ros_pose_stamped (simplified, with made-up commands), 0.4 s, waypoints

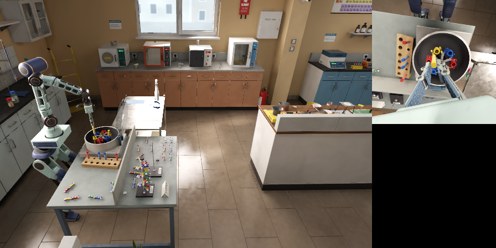R 356 59 306, 2 -1 -100, -38 93 -1, 18. Base. Camera 1115 -1753 1351, 4 86 -51, 100 -4 1
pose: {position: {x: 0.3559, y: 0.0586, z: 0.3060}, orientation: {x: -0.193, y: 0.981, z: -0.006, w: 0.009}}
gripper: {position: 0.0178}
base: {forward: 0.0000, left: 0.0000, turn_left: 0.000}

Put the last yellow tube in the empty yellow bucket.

pose: {position: {x: 0.3435, y: 0.0704, z: 0.2681}, orientation: {x: -0.193, y: 0.981, z: -0.001, w: 0.005}}
gripper: {position: 0.0132}
base: {forward: 0.0001, left: 0.0000, turn_left: 0.000}
